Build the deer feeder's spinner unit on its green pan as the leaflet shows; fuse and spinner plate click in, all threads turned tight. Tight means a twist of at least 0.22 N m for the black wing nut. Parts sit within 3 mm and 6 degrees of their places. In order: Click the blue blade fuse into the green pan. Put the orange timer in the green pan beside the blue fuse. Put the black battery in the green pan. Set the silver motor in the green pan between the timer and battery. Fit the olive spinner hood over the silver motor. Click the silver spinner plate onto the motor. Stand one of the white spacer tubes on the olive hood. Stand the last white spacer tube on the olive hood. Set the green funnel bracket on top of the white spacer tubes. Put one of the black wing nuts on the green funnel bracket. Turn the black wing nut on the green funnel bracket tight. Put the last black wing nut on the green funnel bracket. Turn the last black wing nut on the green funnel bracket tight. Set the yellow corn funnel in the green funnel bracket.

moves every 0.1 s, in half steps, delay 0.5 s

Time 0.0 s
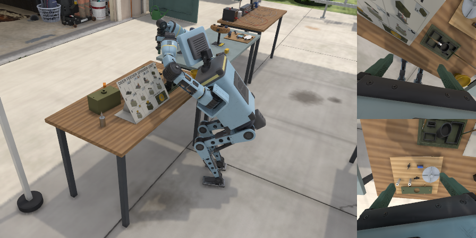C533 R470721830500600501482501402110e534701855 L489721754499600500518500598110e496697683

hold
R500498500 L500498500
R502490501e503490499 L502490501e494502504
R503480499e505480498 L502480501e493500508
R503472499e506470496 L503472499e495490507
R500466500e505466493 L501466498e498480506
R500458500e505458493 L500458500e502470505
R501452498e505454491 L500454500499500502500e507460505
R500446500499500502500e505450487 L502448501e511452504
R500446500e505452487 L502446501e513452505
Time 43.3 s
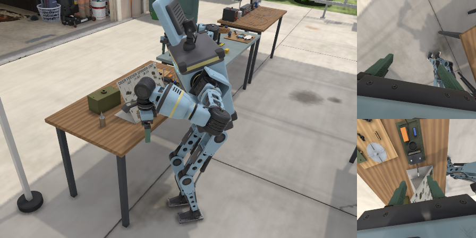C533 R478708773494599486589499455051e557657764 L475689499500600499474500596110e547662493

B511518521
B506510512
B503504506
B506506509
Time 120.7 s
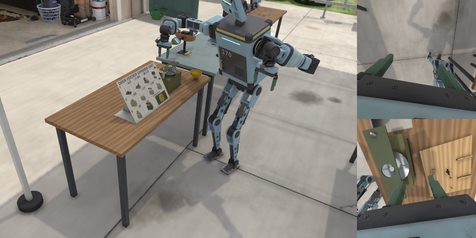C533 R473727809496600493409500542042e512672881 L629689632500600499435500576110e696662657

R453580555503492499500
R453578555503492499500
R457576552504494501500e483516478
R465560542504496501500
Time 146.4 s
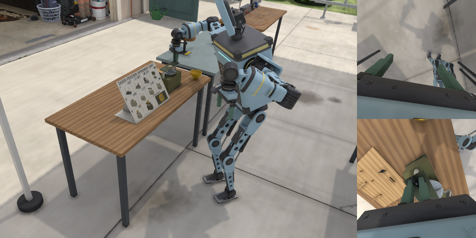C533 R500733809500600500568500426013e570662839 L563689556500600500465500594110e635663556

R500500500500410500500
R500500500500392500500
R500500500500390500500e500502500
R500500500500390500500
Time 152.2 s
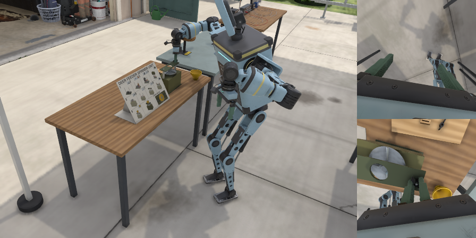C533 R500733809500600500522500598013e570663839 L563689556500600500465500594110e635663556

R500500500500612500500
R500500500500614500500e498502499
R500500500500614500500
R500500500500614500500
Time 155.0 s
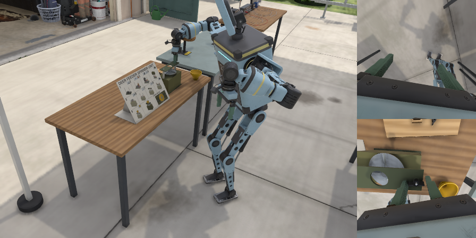C533 R500734809500600500499500600044e570663839 L563689556500600500465500594110e635662556

R500500500500390500500e500502500
R500500500500388500500
R500500500500388500500
R500500500498388499500e500504500
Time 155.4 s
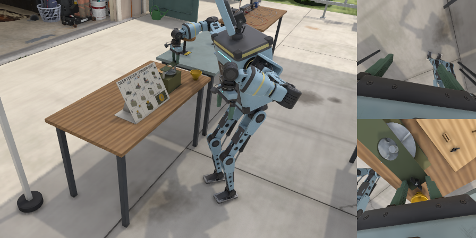C533 R500733809500600500433500574044e570663839 L563689556500600500465500594110e635662556

R500500500498388499500
R500500500500388500500
R500500500500390500500e500502500
R500500500500388500500
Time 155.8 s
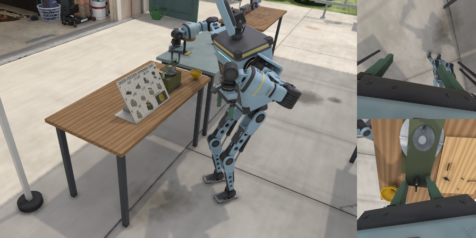C533 R500734809500600501400500491044e570662839 L563689556500600500465500594110e635663556

R500500500500388500500
R500500500500390500500e500502500
R500500500500396500460
R500500500500428500460
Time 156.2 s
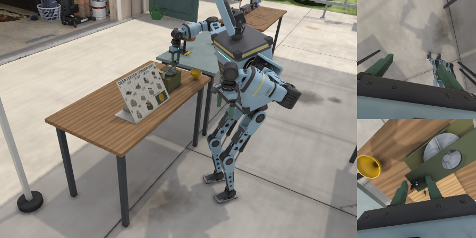C533 R500734809500600500439500421044e570663839 L563689556500600500465500594110e635663556

R500500500500464500460
R498500499500486500500
hold
hold
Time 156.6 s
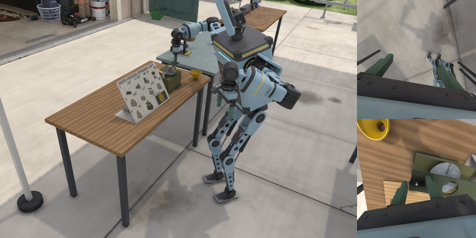C533 R500734809500600500514500401040e570663839 L563689556500600500465500594110e635663556

hold
hold
R500500500500544500500
R498500499500586500500e500502500
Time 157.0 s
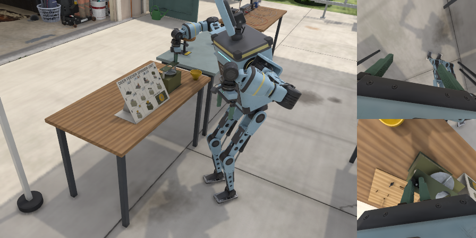C533 R500734809500600500531500405013e570663839 L563689556500600500465500594110e635663556

R497500501500602500500
R497500501500602500500
R499500502500602500500e500500500
R499500502500602500500
R499500502500602500500e500502500
R499500502500604500500
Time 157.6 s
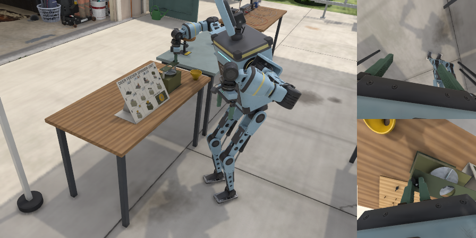C533 R500734809500600500501500400013e570663839 L563689556500600500465500594110e635663556

R499500502500604500500
R499500502500604500500e498502499
R499500502501604498500
R499500502501602498500
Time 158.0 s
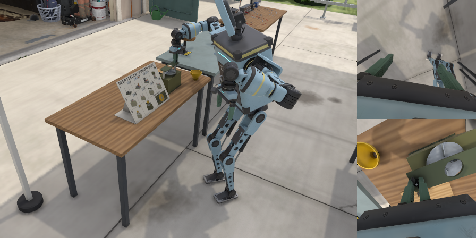C533 R500734809500600500426500433013e570663839 L563689556500600500465500594110e635663556

R499500502500602500500e500502500
R499500502500602500500
R499500502501604498500
R499500502501604498500e497502501
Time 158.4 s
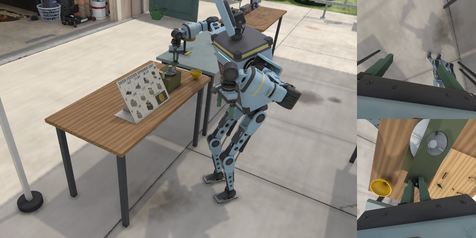C533 R500734809500600500400500502013e570663839 L563689556500600500465500594110e635663556

R499500502501604498500
R499500502501596498500
R502500501500562500500
hold
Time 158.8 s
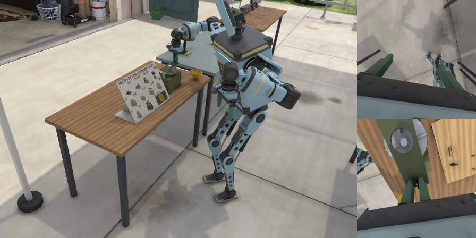C533 R500734809500600500428500570013e570662839 L563689556500600500465500594110e635663556

hold
R500500500
R500500500501508498500
R500500500501542498500e500504500
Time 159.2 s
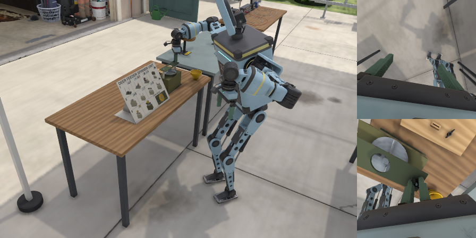C533 R500734809500600500490500599013e570662839 L563689556500600500465500594110e635662556

R500500500500580500500
R500500500500600500500e500504500
R500500500501598498500
R500500500501562498500
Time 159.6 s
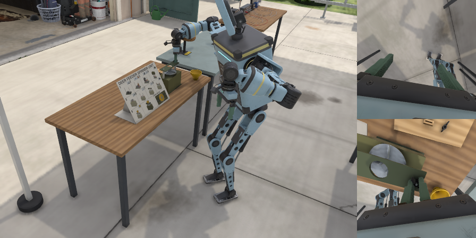C533 R500734809500600500495500600013e570662839 L563689556500600500465500594110e635662556

R500500500500524500500
hold
hold
R500500500500528500500
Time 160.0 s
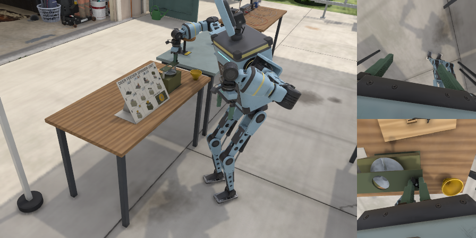C533 R500734809500600500541500591013e570663839 L563689556500600500465500594110e635663556

R500500500500554500500
R500500500500564500500e500504500
R500500500500560500500
R500500500500540500500
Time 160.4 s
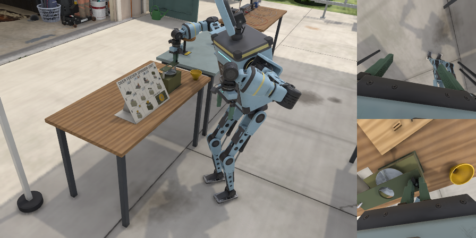C533 R500734809500600500564500577013e570662839 L563689556500600500465500594110e635663556

hold
hold
hold
R500500500500504500519
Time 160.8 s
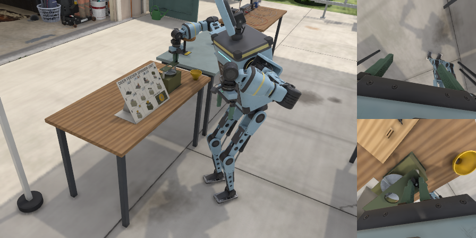C533 R500734809500600500586500551013e570663839 L563689556500600500465500594110e635663556

hold
hold
hold
hold
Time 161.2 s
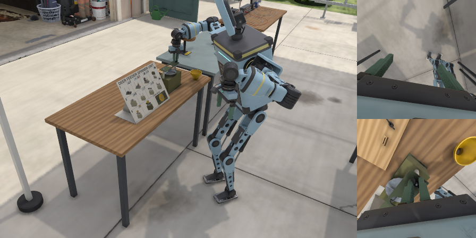C533 R500734809500600500591500541013e570663839 L563689556500600500465500594110e635663556

hold
R500480500
R497460503500498500500
R479454522500494500500
R457464546500490500500
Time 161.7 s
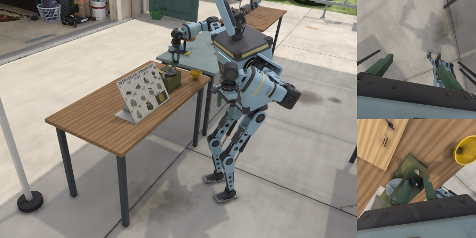C533 R500734809500600500592500539032e570663839 L563689556500600500465500594110e635663556

R442488563500486500500e465516497
R435512569500482500495
R445546560500482500500
R458576548503482499500
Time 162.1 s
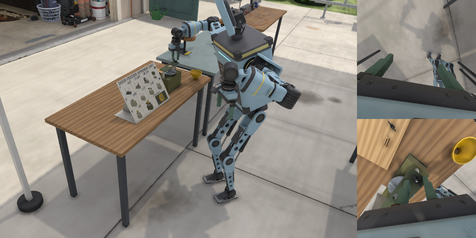C533 R499727811500600500591500541032e570662839 L563689556500600500465500594110e635663556

R463588542502482501500
R464588540502482501500
R463590542502482501500
R463590542502482501500
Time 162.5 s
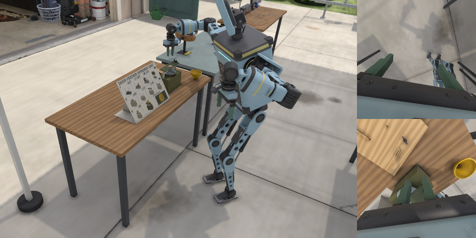C533 R486729824500600499586500552027e562665838 L563689556500600500465500594110e635663556

R465588540501482503500
R466584538499484502500
R473568532500486500500
R479548522502490501500
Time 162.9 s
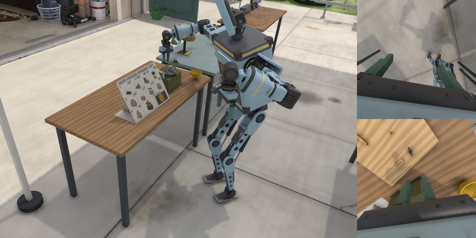C533 R478748833501600500578499563027e551669835 L563689556500600500465500594110e635663556

R489524511
hold
R502500501
hold
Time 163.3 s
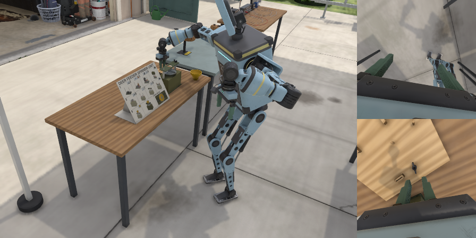C533 R472764840501600499571500571027e542675832 L563689556500600500465500594110e635663556

R500504500
R498516499
R498530499499498502500
R498538499
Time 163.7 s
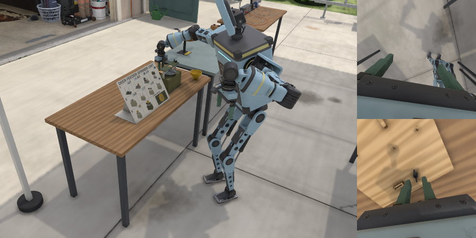C533 R470768842501600500568499573027e537678829 L563689556500600500465500594110e635663556

R500536500
R500532500
R500526500
R500514500
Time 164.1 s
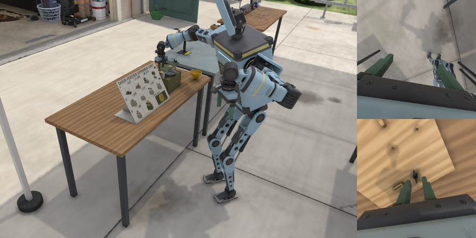C533 R470771842500600500568500573027e536680828 L563689556500600500465500594110e635663556

hold
hold
R500500500500500500473
hold
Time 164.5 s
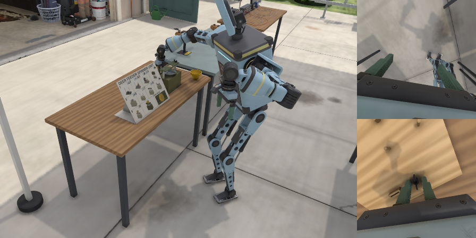C533 R470778842500600500568500573027e534683826 L563689556500600500465500594110e635663556

hold
hold
hold
hold
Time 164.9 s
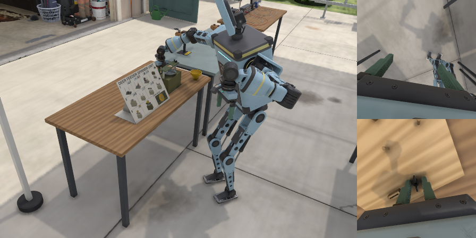C533 R470779842500600500568500573018e534683826 L563689556500600500465500594110e635663556

R500478500
R500456496500496500500
R503440482500478500500
R506436462500456500500
R507434447500440500500
R509434437499428497500
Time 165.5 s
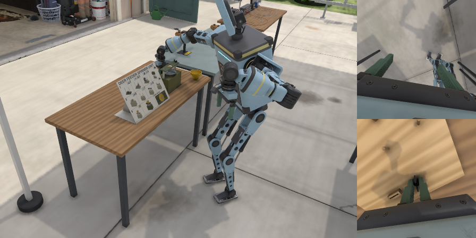C533 R470779842500600500568500574014e534683827 L563689556500600500465500594110e635663556

R510434435499424497500
R508434434498424499500
R508434434500424500500
R508434434500424500500
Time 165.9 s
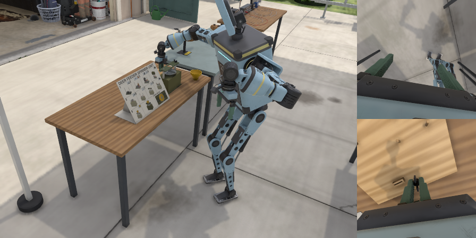C533 R470766836499600500550500587014e541676831 L563689556500600499465500594110e635663556

R510434435498424499500
R510434435499422497500
R508434434501424498500
R508436433500424500500
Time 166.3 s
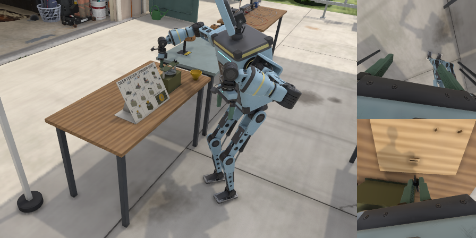C533 R472751822500600500496500600014e546671833 L563689556500600500465500594110e635663556

R510448429498424499500
R510462423499422497500
R511482414501422498500
R511494410500424500500
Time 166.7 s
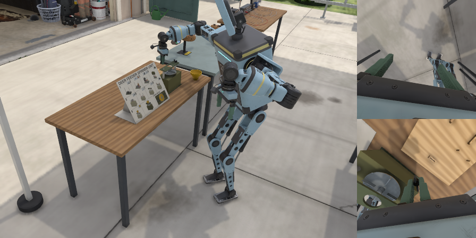C533 R474739810500600500448500585014e547670834 L563689556500600499465500594110e635663556

R511500408498426499500
R512500413498428499500e457506477
R509502431500442500500
R506500451500460500500
